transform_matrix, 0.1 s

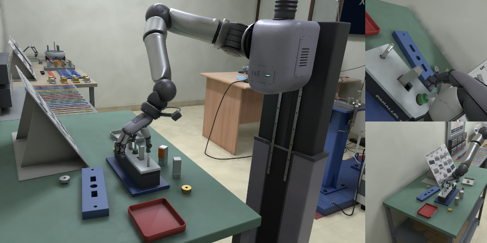R 477 -155 74, 0 0 -100, 99 -15 0, 69, tips 13 -2 104, 20 80 105, 5 79 106, -8 34 56. Base. Camera 886 547 436, -61 -73 -31, -78 63 5
matrix: 0.153 0.988 -0.002 0.477 0.988 -0.153 -0.002 -0.155 -0.002 -0.001 -1.000 0.074; gripper: 0.069; thumb: 0.013 -0.002 0.104; index: 0.020 0.080 0.105; middle: 0.005 0.079 0.106; ring: -0.008 0.034 0.056
base: 0.000 0.000 0.000

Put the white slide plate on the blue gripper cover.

matrix: 0.153 0.988 0.000 0.477 0.988 -0.153 -0.001 -0.155 -0.001 0.000 -1.000 0.072; index: 0.020 0.080 0.106; middle: 0.005 0.080 0.106; ring: -0.008 0.034 0.055
